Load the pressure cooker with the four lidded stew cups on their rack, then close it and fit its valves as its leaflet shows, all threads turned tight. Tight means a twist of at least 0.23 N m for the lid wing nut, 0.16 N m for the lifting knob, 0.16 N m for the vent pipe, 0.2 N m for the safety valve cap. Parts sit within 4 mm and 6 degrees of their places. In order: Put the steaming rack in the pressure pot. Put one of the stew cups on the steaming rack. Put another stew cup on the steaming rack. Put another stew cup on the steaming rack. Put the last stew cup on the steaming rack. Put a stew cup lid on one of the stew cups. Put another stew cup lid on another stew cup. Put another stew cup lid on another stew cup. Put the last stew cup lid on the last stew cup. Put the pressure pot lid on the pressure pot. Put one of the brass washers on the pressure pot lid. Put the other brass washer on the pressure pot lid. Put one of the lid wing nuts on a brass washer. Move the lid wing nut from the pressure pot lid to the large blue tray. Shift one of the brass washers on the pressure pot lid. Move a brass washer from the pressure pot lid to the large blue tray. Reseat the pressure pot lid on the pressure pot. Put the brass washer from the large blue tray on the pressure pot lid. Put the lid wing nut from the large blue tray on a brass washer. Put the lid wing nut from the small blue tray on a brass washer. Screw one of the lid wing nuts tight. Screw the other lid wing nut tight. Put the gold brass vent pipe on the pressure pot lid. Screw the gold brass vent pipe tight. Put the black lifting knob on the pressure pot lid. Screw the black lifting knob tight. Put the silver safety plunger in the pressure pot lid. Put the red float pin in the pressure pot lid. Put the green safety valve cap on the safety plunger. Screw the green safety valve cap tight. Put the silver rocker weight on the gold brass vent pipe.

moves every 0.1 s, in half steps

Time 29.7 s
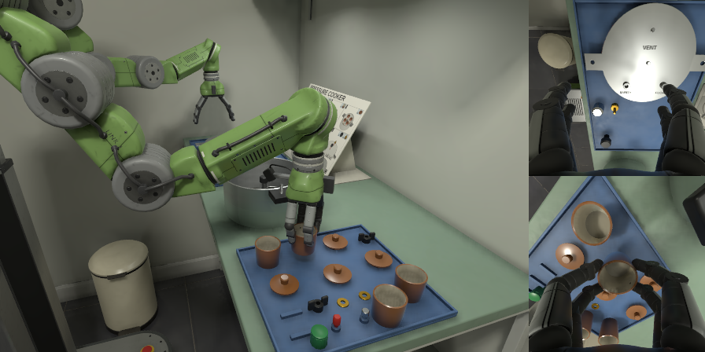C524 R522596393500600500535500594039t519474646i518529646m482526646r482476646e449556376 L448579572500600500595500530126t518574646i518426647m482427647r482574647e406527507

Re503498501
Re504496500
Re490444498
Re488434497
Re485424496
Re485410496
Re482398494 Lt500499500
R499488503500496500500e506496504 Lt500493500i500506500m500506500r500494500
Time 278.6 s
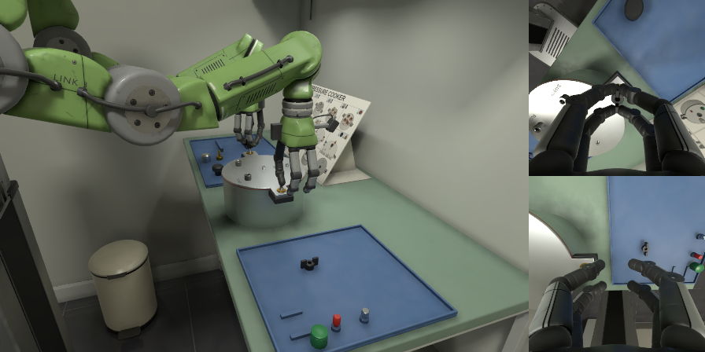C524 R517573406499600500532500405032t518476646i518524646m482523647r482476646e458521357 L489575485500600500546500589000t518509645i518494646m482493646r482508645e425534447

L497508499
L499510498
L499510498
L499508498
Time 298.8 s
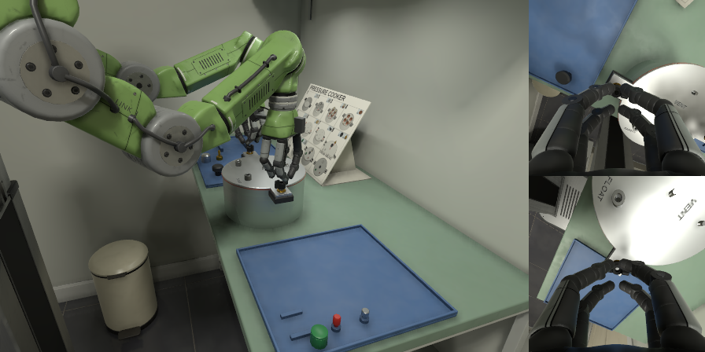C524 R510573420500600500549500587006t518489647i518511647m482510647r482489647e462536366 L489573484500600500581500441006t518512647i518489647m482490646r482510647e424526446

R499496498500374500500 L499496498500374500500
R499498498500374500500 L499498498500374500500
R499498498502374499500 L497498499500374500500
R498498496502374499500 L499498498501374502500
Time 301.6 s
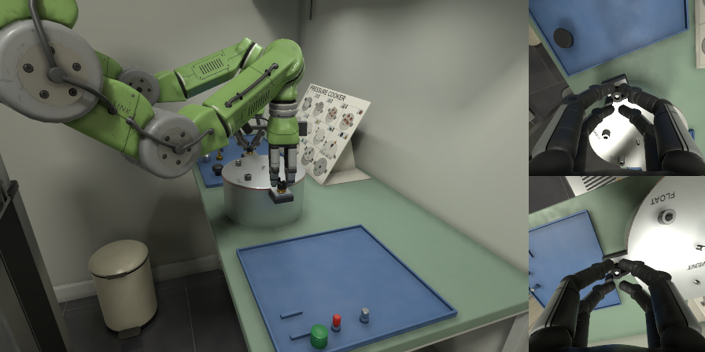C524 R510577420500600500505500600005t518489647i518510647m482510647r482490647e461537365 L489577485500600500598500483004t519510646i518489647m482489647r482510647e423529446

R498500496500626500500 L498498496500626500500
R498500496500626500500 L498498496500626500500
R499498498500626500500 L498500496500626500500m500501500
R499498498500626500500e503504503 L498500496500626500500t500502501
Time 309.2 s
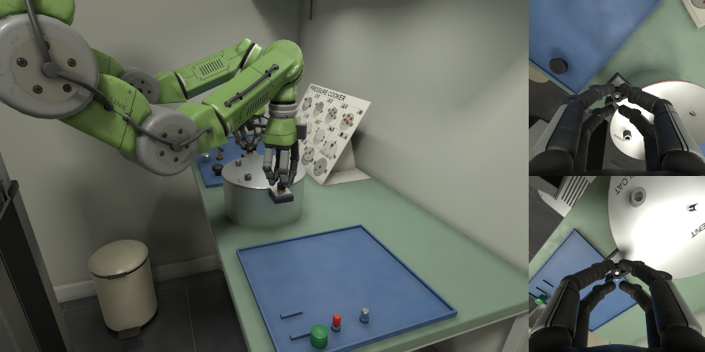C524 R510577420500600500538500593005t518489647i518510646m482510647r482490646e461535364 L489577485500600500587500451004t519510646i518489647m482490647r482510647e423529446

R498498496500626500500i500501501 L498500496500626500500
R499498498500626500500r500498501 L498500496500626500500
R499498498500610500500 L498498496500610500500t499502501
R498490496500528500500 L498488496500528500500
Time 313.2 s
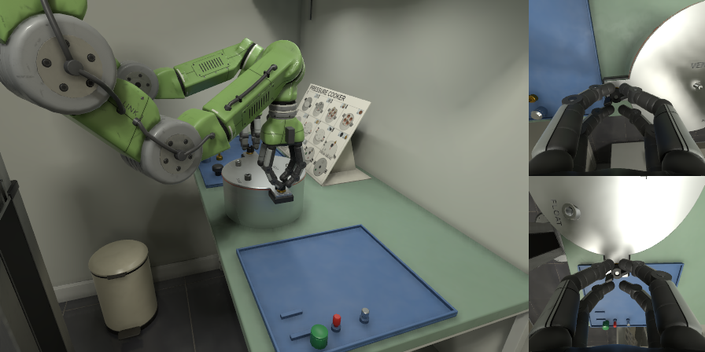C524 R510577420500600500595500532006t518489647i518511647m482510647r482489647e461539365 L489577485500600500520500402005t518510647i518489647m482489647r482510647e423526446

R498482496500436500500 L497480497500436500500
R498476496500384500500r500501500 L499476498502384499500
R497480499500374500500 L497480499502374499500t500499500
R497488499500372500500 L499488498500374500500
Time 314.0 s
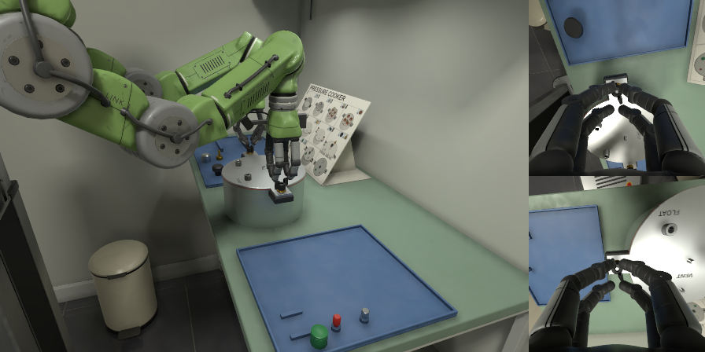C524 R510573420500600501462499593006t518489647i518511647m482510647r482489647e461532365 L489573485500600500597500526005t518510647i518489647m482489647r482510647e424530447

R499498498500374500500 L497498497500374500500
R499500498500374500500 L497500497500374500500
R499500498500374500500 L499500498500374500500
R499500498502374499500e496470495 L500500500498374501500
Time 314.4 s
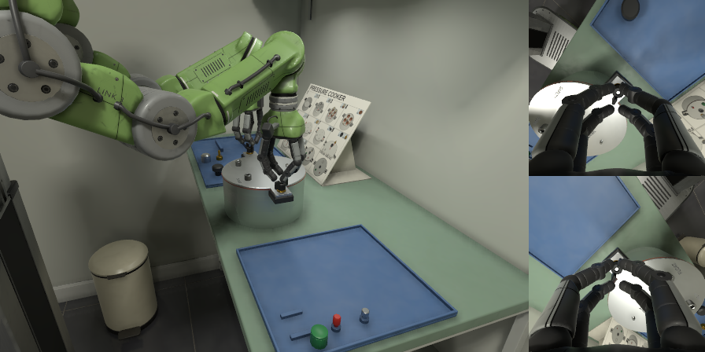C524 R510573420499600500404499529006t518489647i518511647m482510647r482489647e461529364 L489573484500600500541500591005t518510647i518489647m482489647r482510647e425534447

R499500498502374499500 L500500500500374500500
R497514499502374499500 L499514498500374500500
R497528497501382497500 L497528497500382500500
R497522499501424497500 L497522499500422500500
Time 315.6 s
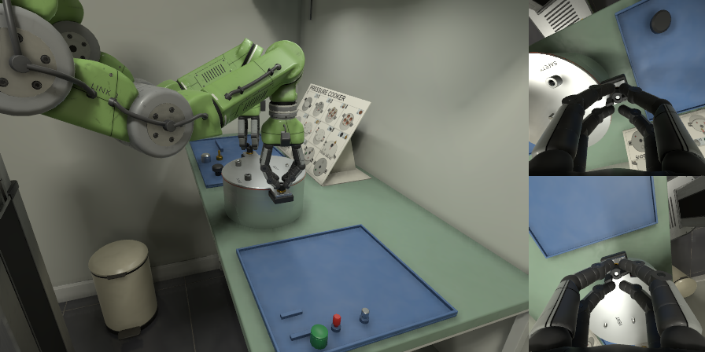C524 R510578420499600501400499506006t518489647i518511647m482510647r482490647e460528363 L489577485500600500518500598005t519510647i518489647m482489646r482510647e425537447

R499498498500626500500 L497498499500626500500
R499498498500626500500i500499499 L498498496500626500500
R499498498498628501500r500499500 L499498498500628500500
R498500496498626501500 L498498496499628498500t500501499
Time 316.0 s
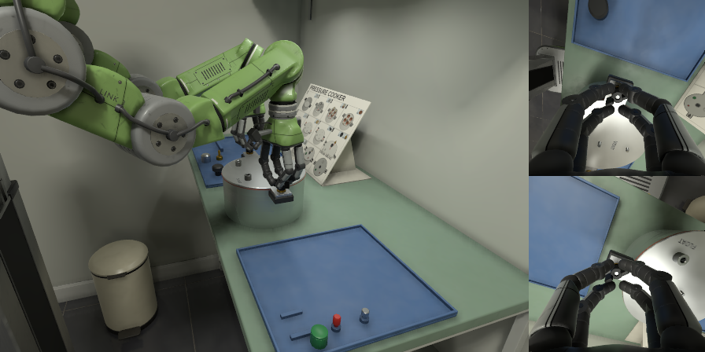C524 R510577420500600500442500582005t518489647i518510646m482510647r482490647e460531364 L489577485499600500588501547004t519510647i518489647m482489647r482510647e425534447

R498500496500626500500 L499498498499626498500
R499498498500626500500 L499500498501626497500
R499498498500628500500 L498498496502626499500
R498498496500626500500r500498500 L498498496500626500500t499502501
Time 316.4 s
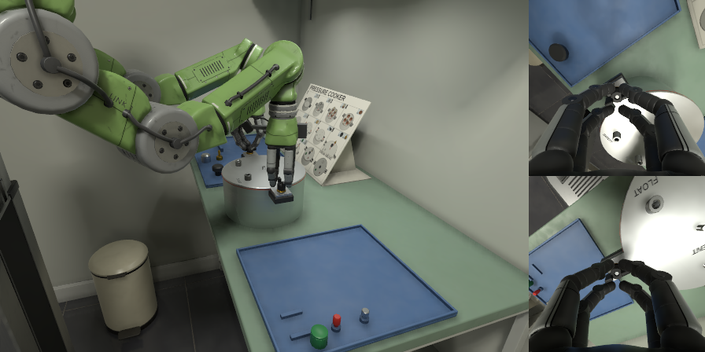C524 R510578420500600500516500599005t518489647i518510646m482510647r482490646e461534365 L489577485500600500596500472004t519510646i518489647m482489647r482510647e424531446

R498500496500626500500i500501501 L498498496500626500500
R498500496500626500500 L498498496499626498500
R499498498500626500500r500498501 L498500496500626500500t500501501
R497498499502610499500 L499498498500610500500
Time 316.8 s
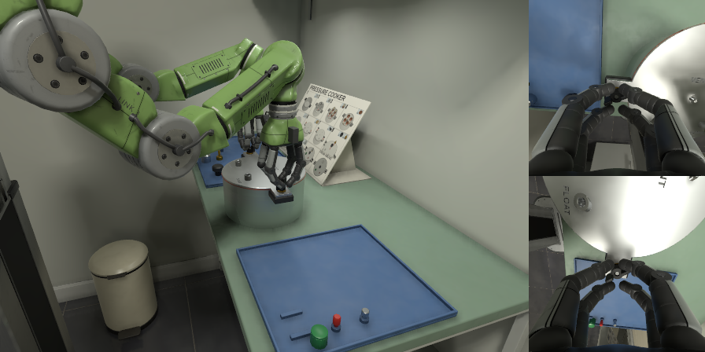C524 R510578420500600500587500549006t518489647i518511647m482510647r482489646e461537365 L489577485500600500538500408004t518510646i518489647m482489647r482510647e423528446

R499490498502528499500 L498490496500528500500t500502502
R498480496500436500500 L498480496500436500500
R498476496500384500500 L499476498502384499500t500501501
R497482499500374500500r500501500 L497480499500374500500t500499499
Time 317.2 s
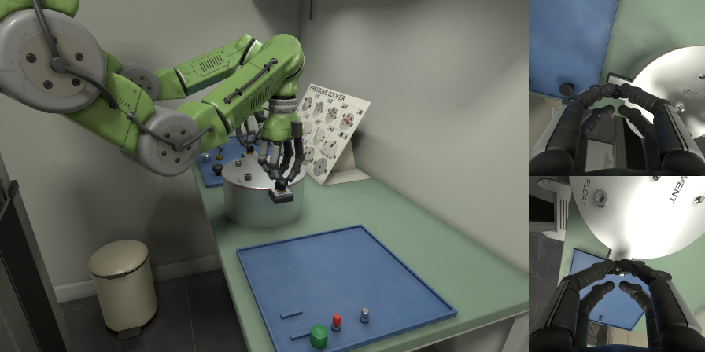C524 R510574420500600500567500574006t518489647i518511647m482510647r482488647e461536365 L489574484500600500565500424006t518512648i518489647m482489647r482510647e423527446

R499488498500374500500 L497488499500374500500
R499494498500374500500 L500494500500374500500
R499498498500374500500 L499498498501374502500
R499500498500372500500 L499500498501372502500
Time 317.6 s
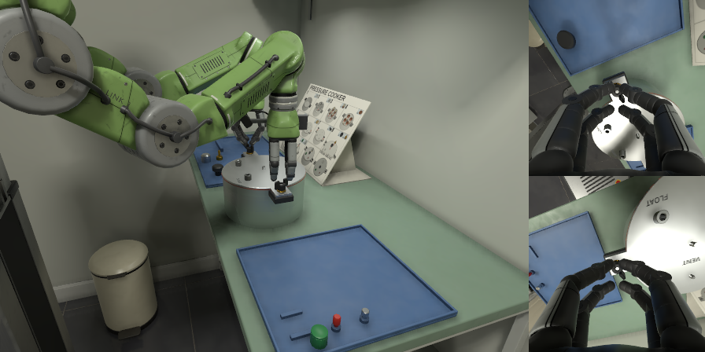C524 R510573420500600500496500600006t518489647i518511647m482510647r482489647e461532365 L489573485500600500600500492005t518511647i518489647m482489647r482510647e424530447

R497500499500372500500e500492500 L499498498500374500500e503508503
R497500499502374499500 L499498498500374500500
R497498499502374499500 L497498497500374500500
R498498496499374498500 L497498499500374500500
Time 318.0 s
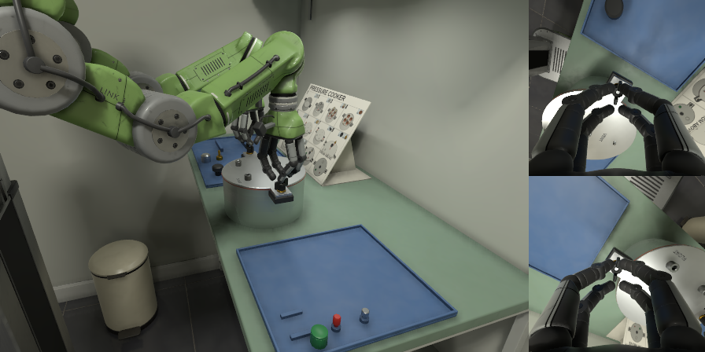C524 R510573420500600501419499559006t518489647i518511647m482510647r482489647e460530364 L489573484500600500568500573005t518511647i518489647m482489647r482510647e425532447

R499498498499374498500 L499498498500374500500
R499502498500374500500 L499502498501374502500
R499516498500372500500 L499516498501372502500
R499528498502382499500 L499528498500382500500
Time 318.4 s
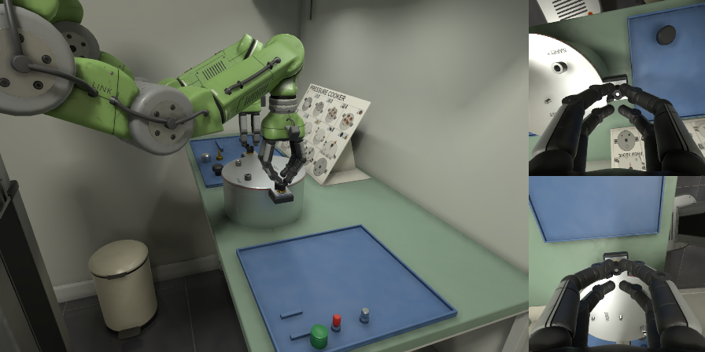C524 R510576420500600500407500463006t518489647i518511647m482510647r482489647e460527364 L489575484500600500475500597005t518511647i518489647m482489647r482510647e426536447

R499522498502424499500 L499522498500424500500
L497508499500468500500
hold
R497498497500500500500
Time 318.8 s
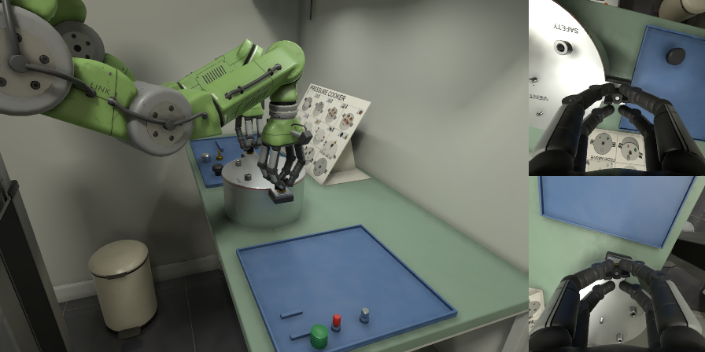C524 R510578420500600500418500443006t518489647i518511647m482510647r482489647e459527363 L489578485500600500453500588005t518511647i518489647m482489647r482510647e425538447

hold
L499498498
R499500498500508500500 L499498498500510500500
R499500498500550500500 L499498498500550500500
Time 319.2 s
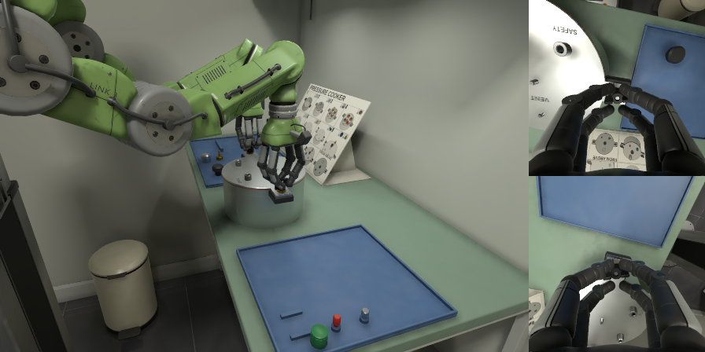C524 R510578420499600500415500447006t518489647i518511647m482510647r482489647e459527363 L489577485500600500458500591005t518511647i518489647m482489647r482510647e425538447

R499498498500596500500 L499498498500596500500
R499498498500622500500 L499498498500620500500
R499498498500626500500 L499498498499626498500
R499498498500626500500 L497498497499628498500
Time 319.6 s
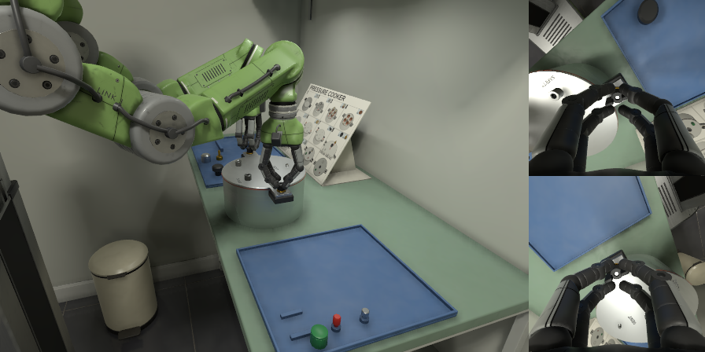C524 R510578420500600500401500517006t518489647i518511647m482510647r482490647e460530363 L489577485500600500529500596005t518510646i518489647m482489647r482510647e425536447

R499500498500626500500 L497498497500626500500
R499500498500628500500i500499499 L499498498502626499500
R498498496500628500500r500499500 L499500498500626500500
R498498496501626502500 L499498498499626498500
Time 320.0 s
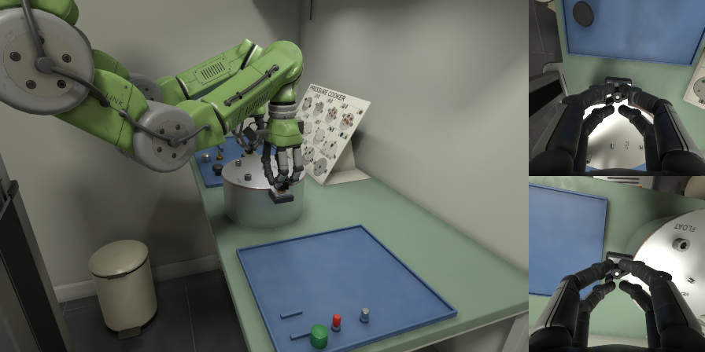C524 R510578420500600500452500587005t518489647i518510646m482510647r482490647e460534364 L489578485500600500593500538004t518510646i518489647m482489647r482510647e424533447

R499500498501626502500 L498498496499626498500
R499500498500626500500 L498498496500628500500
R497498497500626500500r500498500 L498498496500628500500
R498498496500626500500i500501501 L498500496500628500500t500502501
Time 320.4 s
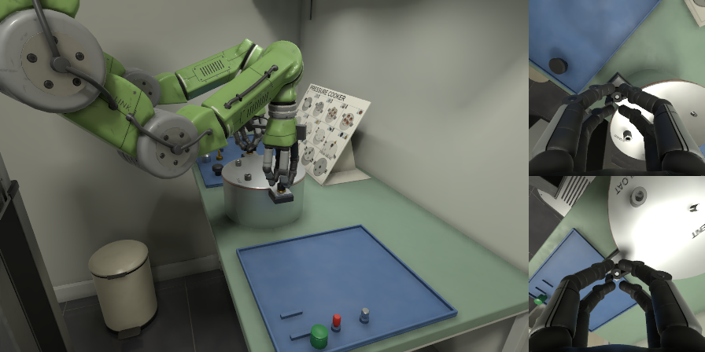C524 R510578420500600500547500588005t518489647i518510646m482510647r482490646e461536365 L489577485499600500581500442004t518510646i518489647m482489647r482510647e424530446

R498500496501628502500 L498500496499626498500
R499498498501628502500r500498501 L498498496499626498500
R499498498500610500500 L499496498499610498500
R499490498500526500500 L499490498502528499500
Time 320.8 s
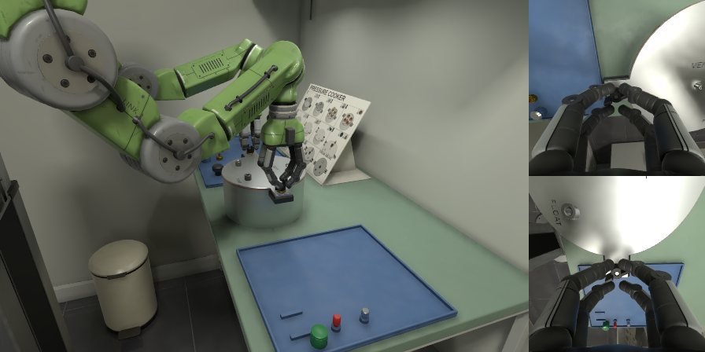C524 R510578420500600500596500528005t518489647i518510647m482510647r482489647e461539365 L489577485500600499516499401005t519510647i518489647m482489647r482510647e423527446

R498480496500436500500 L498482496502436499500
R498478496500384500500 L498476496500384500500
R497480497500374500500r500501500 L497478499500374500500t500499500
R497488499500372500500 L498486501500372500500
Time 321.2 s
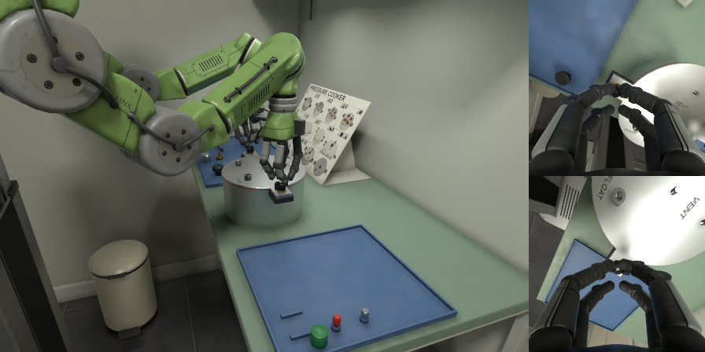C524 R510574420500600500559500581005t518489647i518510647m482510647r482488647e461536365 L489574484500600500573500432006t519511647i518489647m482489647r482510647e423528446

R500494500500374500500 L499496498500374500500
R500500500500374500500e497478497 L499498498500374500500e505512502
R499500498502374499500 L499500498501374502500e509520505
R499498498502372499500 L499498498500372500500
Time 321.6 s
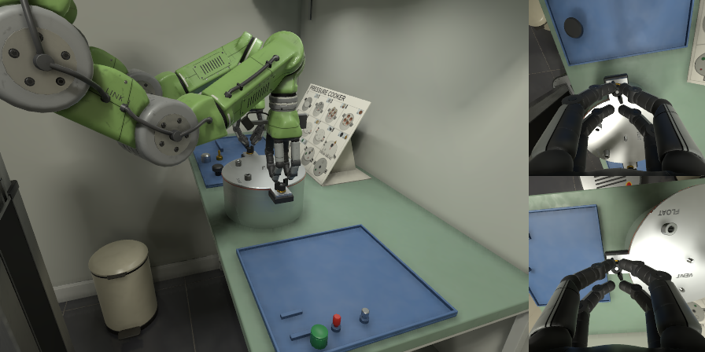C524 R510574420500600500463499593005t518489647i518510647m482510647r482489647e461532365 L489573485500600500597500525005t519510647i518489647m482489647r482510647e424531447

R498500496500374500500 L498500496500374500500
R499496498499374498500e497478497 L499496498500374500500
R497498499502374499500 L497500499498374501500
R497500499502374499500 L498498501500374500500
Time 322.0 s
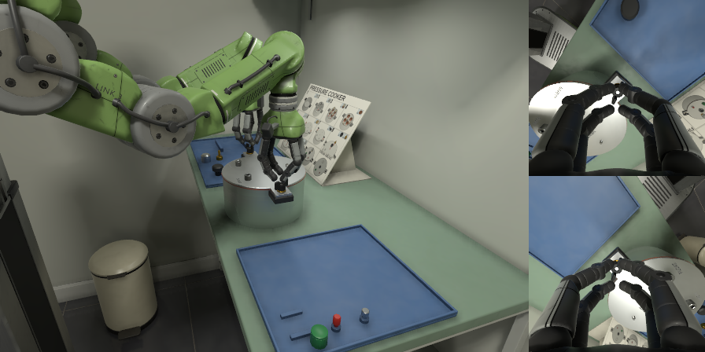C524 R510573420500600500408500540005t518489647i518510647m482510647r482489647e460528364 L489573484500600500551500586005t519510647i518489647m482489647r482510647e425535447

R499502498500374500500e499494498 L499502498500374500500e503502503
R499514498499372498500e497486497 L499514498500372500500
R499526498502382499500e496486495 L498528496500382500500e500512500
R497524497500422500500 L499522498500422500500e500514500
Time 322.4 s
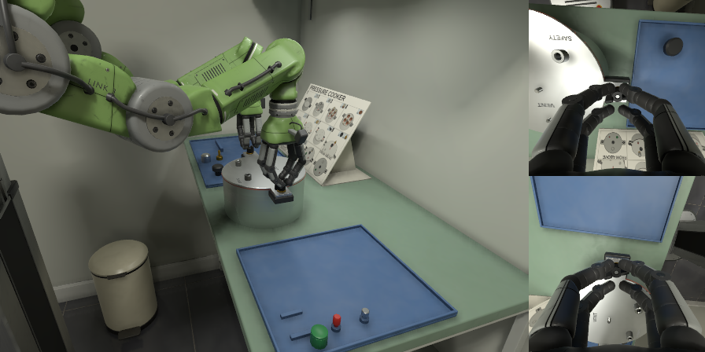C524 R510577420499600500415499448005t518489647i518510647m482510647r482489647e460525363 L489577485500600500459500591005t519510647i518489647m482489647r482510647e425537447

L499508498
L497500499500494500500
R499498498502500499500
hold
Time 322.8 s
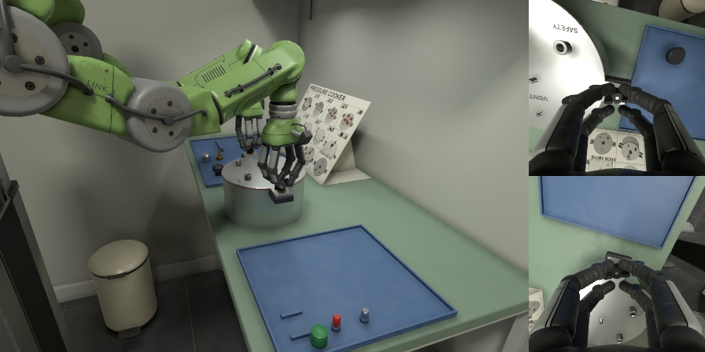C524 R510578420500600500418500443005t518489647i518510647m482510647r482489647e459526363 L489578485500600500453500588005t519510647i518489647m482489647r482510647e425538447

hold
R497500497500550500500 L499498498500550500500
R497500499500600500500 L499498498500600500500
R499498498500626500500 L499498498500626500500
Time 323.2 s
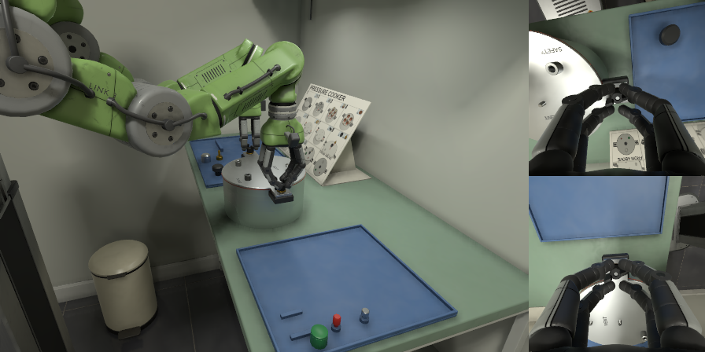C524 R510578420500600501401500483005t518489647i518510647m482510647r482490647e459527363 L489578485500600500495500600005t519510647i518489647m482489646r482510647e425537447

R499498498500628500500 L499498498500626500500
R499498498500628500500 L497498497500626500500
R499498498500626500500 L497498497500626500500t500500499
R499500498501626502500 L499498498499628498500
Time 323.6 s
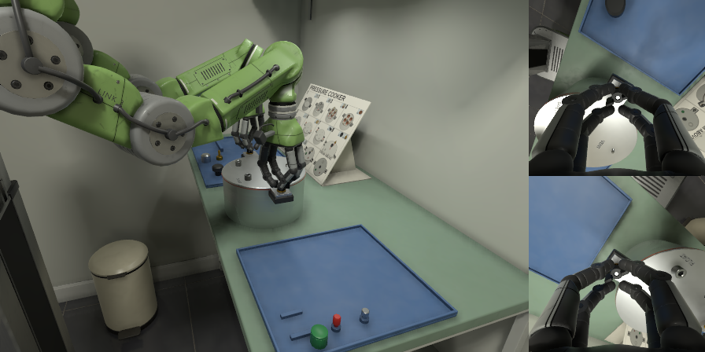C524 R510578420500600500418500558006t518489647i518511647m482510647r482490647e460531364 L489578485500600500567500574004t519510647i518489647m482490646r482510647e424534447

R498500496501626502500i500500499r500499500 L499498498499628498500
R498500496501626502500 L499498498500626500500
R499498498498626501500 L498498496502626499500t499502501
R499498498498628501500 L498498496499626498500
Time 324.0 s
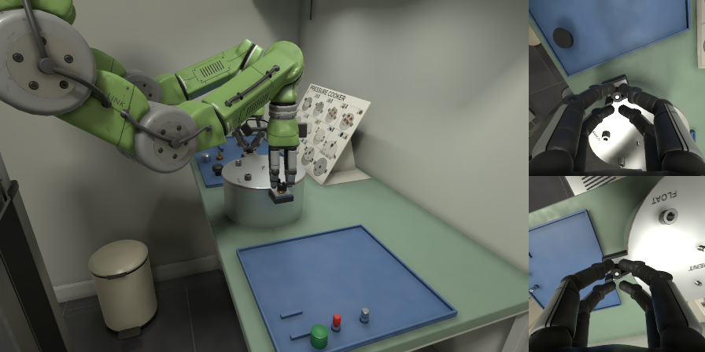C524 R510578420500600500505500600005t518489647i518510646m482510647r482490646e460534364 L489578485500600500598500483004t519510646i518489647m482489647r482510647e424531446

R498498496500628500500r500498500 L498498496499626498500
R498498496500626500500i500500501 L499500498500626500500
R498500496500626500500 L498500496500628500500t500502501
R499500498500626500500r500498501e504508505 L498498496500626500500
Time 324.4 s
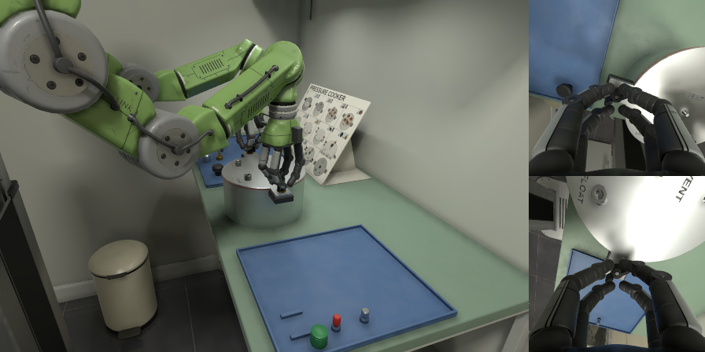C524 R510578420500600500581500558006t518489647i518511647m482510647r482490646e461537365 L489578485500600500548500412004t518510646i518489647m482489647r482510647e423528446

R497500499500618500500 L498498496500618500500
R498498496500576500500 L498500496499576498500t500502501
R498498496500532500500 L497500497500532500500t500502501
Lt500502501
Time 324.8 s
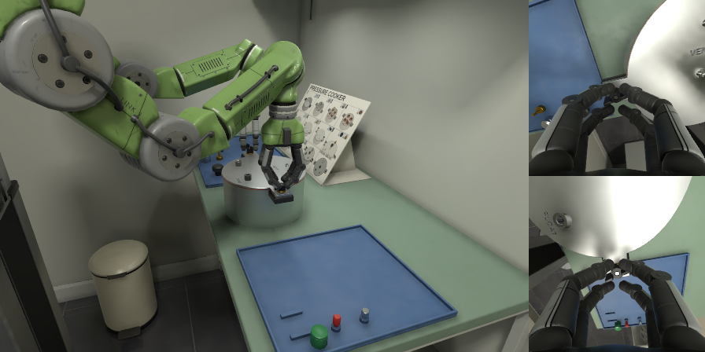C524 R510578420500600500599500517006t518489647i518511647m482510647r482489647e461538365 L489578485500600500504500400005t519511647i518489647m482489647r482510647e423525446

Rr500501500 L499498498
R499498498502490499500t500497500i500503500m500503500r500497500 L499496498500492500500t500504500i500498500m500498500r500503500
R499490498502452499500t500495500i500506500m500506500r500494500 L499488498502452499500t500508500i500495500m500495500r500506500
R498480496500410500500i500507500m500505500r500494500 L497480499502406499500t500508500i500495500
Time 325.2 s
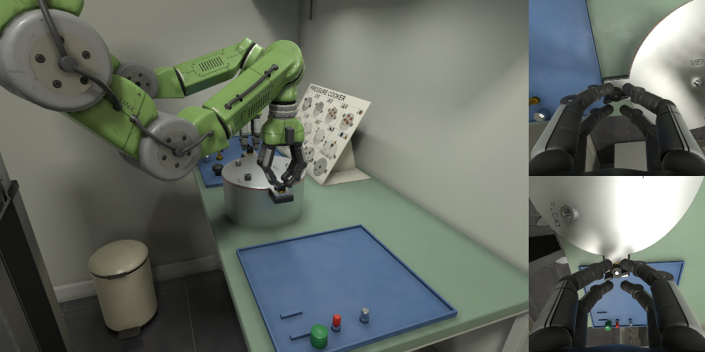C524 R510577420500600500596500529010t518487647i518513647m482513646r482487647e461537365 L489577485500600500517500401011t519515647i518488647m482488647r482512647e423526446

R498476496500386500500i500504500r500497500 L499478498500382500500t500503500
R497482499500382500500i500501500 L499480498500378500500t500498499
R497490499500380500500 L499488498500378500500
R500494500500380500500 L499496498500376500500
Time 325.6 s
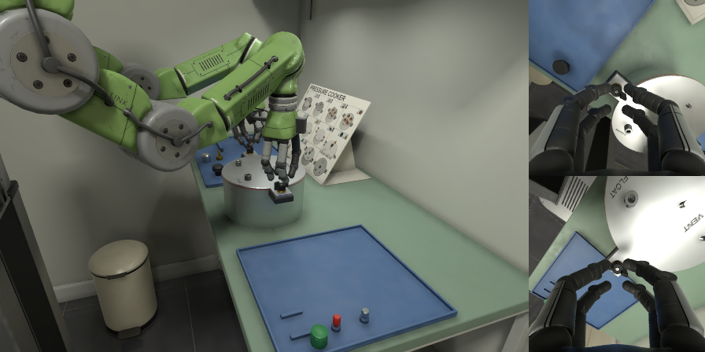C524 R510574420500600500544500590016t518484647i518517647m482516647r482483647e461534365 L489573484500600500585500448016t519517647i518484647m482484647r482516647e424527446

R499498498500382500500 L499498498500378500500t500499500
R499498498502380499500 L499498498500378500500
R497500497502380499500 L497498499501376502500
R499498498500382500500 L497498499501376502500
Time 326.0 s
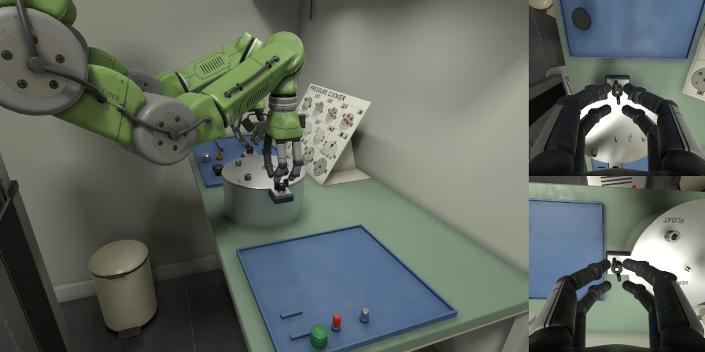C524 R510574420500600501462499592016t518484647i518516647m482516647r482483647e460531364 L489574485500600500595500531015t519516646i518484647m482484647r482516647e424531447

R499498498499382498500 L499498498500378500500
R499500498500380500500 L499498498500378500500
R497500499500380500500e496474495 L499498498500376500500
R499498498502382499500 L497500499501378502500
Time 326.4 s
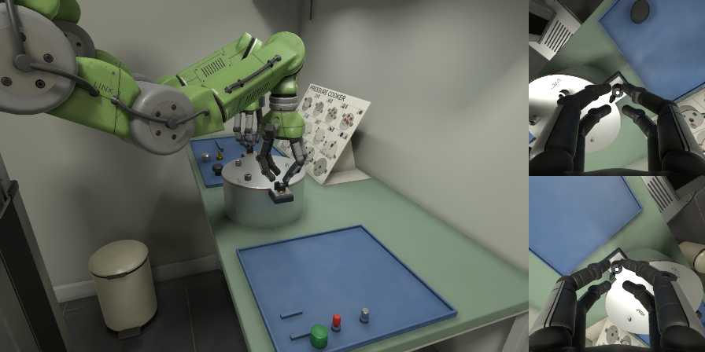C524 R510574420499600500403499523016t518484647i518516647m482516647r482483647e460527364 L489573485500600500527500596015t519516646i518484647m482484647r482516647e425534447

R497498499502380499500 L499498498500378500500
R497500497502382499500 L498500496500378500500
R499498498501380497500 L499498498500378500500
R499498498499382498500 L499498498500378500500
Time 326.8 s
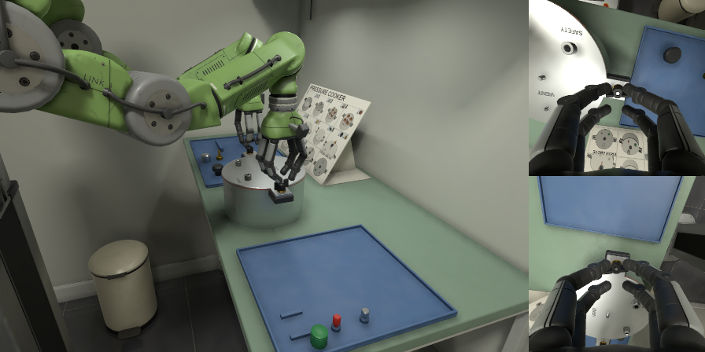C524 R510574420500600501413500451016t518484647i518516647m482516647r482483647e459523363 L489574484500600500454500589015t519516646i518484647m482484647r482516647e426536447

R499498498500380500500 L497498499500376500500
R498500496500380500500 L497498499500378500500
R498500496502380499500e499476498 L499498498500378500500
R497498499502382499500 L499498498500378500500
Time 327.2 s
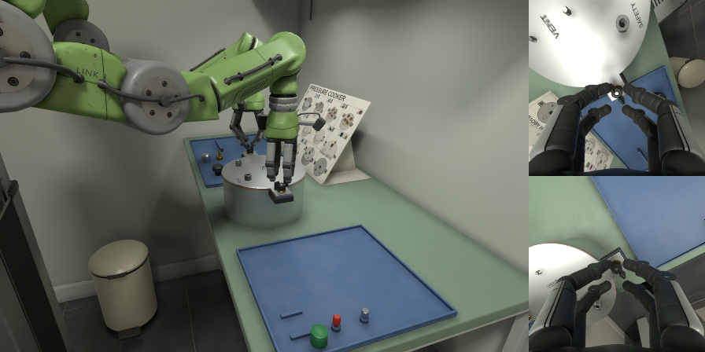C524 R510574420500600500489500401016t518484647i518516647m482516647r482483647e459519363 L489574485500600500401500511015t519516646i518484647m482484647r482516647e426538448

R497498499500382500500 L499498498500378500500
R497500499500390500500 L497500499500386500500
R499510498502428499500 L497510497500426500500
R499518498502470499500 L499518498500470500500
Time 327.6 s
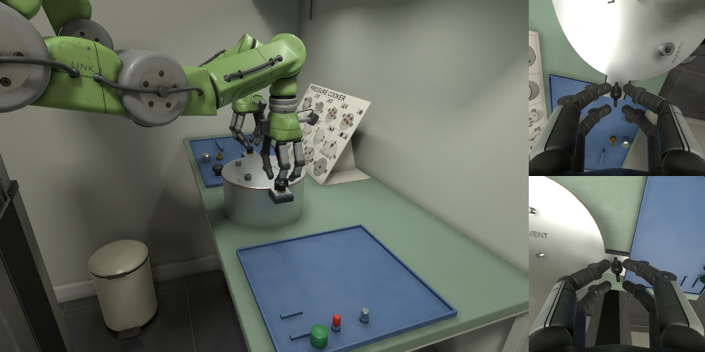C524 R510575420500600500550501413016t518484647i518516647m482516647r482483647e459516363 L489575484500600500415500448015t519516646i518484647m482484647r482516647e427540448

R499522498 L499520498500494500500
R499518498 L499518498
R498510496
hold
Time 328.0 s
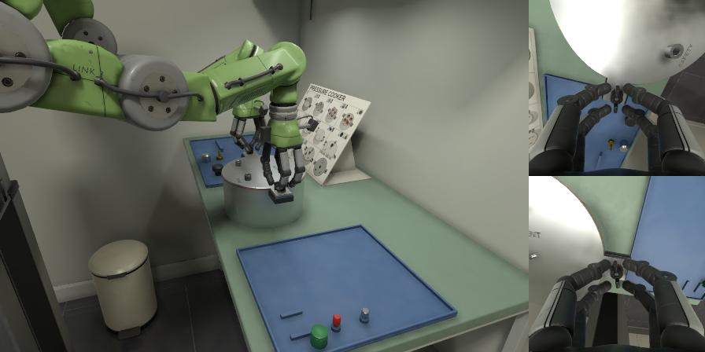C524 R510578420500600500550501414016t518484647i518516647m482516647r482483647e459518362 L489578485500600500415500447015t519516646i518484647m482484647r482516647e426541448

hold
R497498499 L497498497
Rt500503500i500496500m500497500r500503500 Lt500497500i500503500m500503500r500497500
Rt500505500i500494500m500495500r500505500 Lt500495500i500505500m500505500r500495500
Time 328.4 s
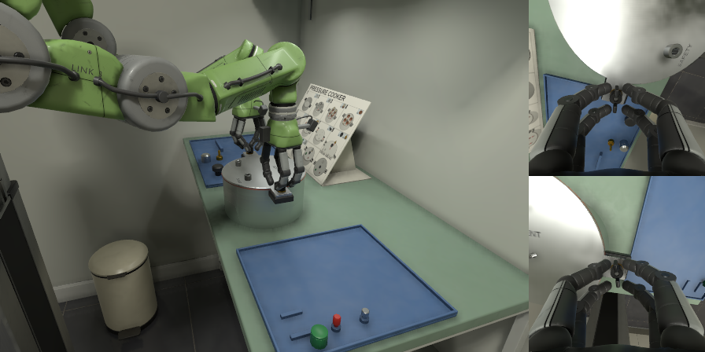C524 R510578420500600501550501414015t518485647i518516647m482515647r482484647e459518362 L489578484500600500415500447014t519515646i518485647m482485647r482516647e426541447

Rt500505500m500495500r500505500 Li500505500m500505500r500495500
Rt500505500i500494500m500495500r500506500 Lt500495500i500506500m500505500r500495500
Rt500501500i500494500m500498500r500506500 Lt500495500i500506500m500500499r500495500
Ri500494500m500500499r500506500 Lt500499500i500506500r500495500
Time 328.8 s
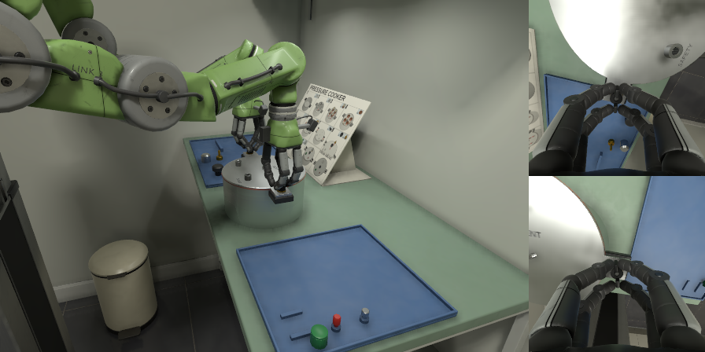C524 R510578420500600501550501414004t518489647i518509648m482511647r482491647e459518362 L489578484500600500415500448003t519510647i518491648m482488647r482509647e426541448

Rt500502499i500498499m500498499r500503499 Lt500501500i500501500r500495500
Rt500514494i500482491m500481492r500517491 Lt500488494i500518491m500518493r500485492
Rt500525486i500467478m500466480r500532479 Lt500476487i500533478m500533482r500470480
Rt500532479i500458467m500458469r500541468 Lt500469480i500543466m500543470r500460468
